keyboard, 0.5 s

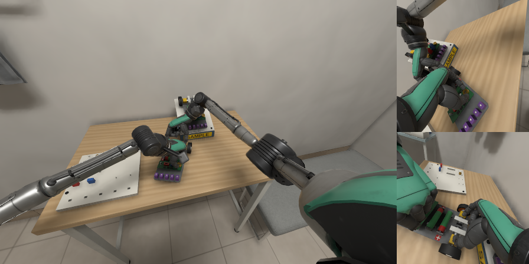R -84 444 470, -5 94 -33, -99 -1 12, 37, tips 16 11 124, 15 82 126, 6 43 75, -10 40 66, -21 39 59. L -61 444 350, 0 100 0, -48 -1 -87, 3, tips 16 -35 124, 15 -62 125, 7 -44 65, -10 -41 57, -21 -41 52. Base. Head -24 34. Camera 1345, 2 63 78, 100 -4 0

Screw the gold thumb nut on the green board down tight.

R> x2 thumb 0 0 1 L> r1 e13 z4 thumb 0 13 3 index -2 -13 3 middle 0 0 2 ring 0 0 1
